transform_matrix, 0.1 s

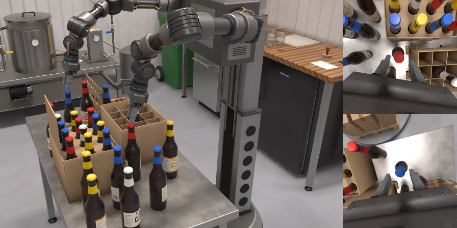R 711 -278 300, 26 1 -97, 4 -100 0, 50. L 545 183 299, 25 -6 -97, -21 -98 0, 50. Base. Camera 980 1502 988, -38 -81 -44, -91 42 0
right matrix: 0.965 0.041 0.259 0.711 0.039 -0.999 0.012 -0.278 0.259 -0.001 -0.966 0.300; gripper: 0.050
left matrix: 0.945 -0.213 0.250 0.545 -0.205 -0.977 -0.058 0.183 0.256 0.004 -0.967 0.299; gripper: 0.050
base: 0.000 0.000 0.000

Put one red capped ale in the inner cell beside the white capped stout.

right matrix: 0.965 0.041 0.259 0.711 0.039 -0.999 0.011 -0.277 0.259 -0.001 -0.966 0.300
left matrix: 0.944 -0.214 0.249 0.545 -0.206 -0.977 -0.058 0.184 0.256 0.004 -0.967 0.295
